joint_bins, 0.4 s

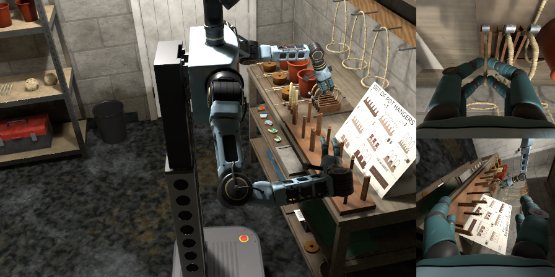R joints -7 52 -1 103 118 -78 -74, 391 -215 1010, 4 92 -39, 20 37 91, 112, tips 19 -66 131, 19 66 131, -19 66 131, -19 -66 131. L joints 30 43 -21 65 45 -68 -82, 572 466 877, 33 6 -94, -17 98 0, 2, tips 19 9 130, 19 -10 131, -19 -9 131, -19 9 131. Torso joints 795. Base. Camera 50 -1322 1931, -3 81 -59, 100 -1 -7

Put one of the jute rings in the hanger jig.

128 128 128 128 128 128 128 255 128 128 128 128 128 128 128 128 128 128 128 128 128 133 130 138 130 119 132 0 128 127 127 128 129 128 128 129 128 128 127 128 128 128 128 128
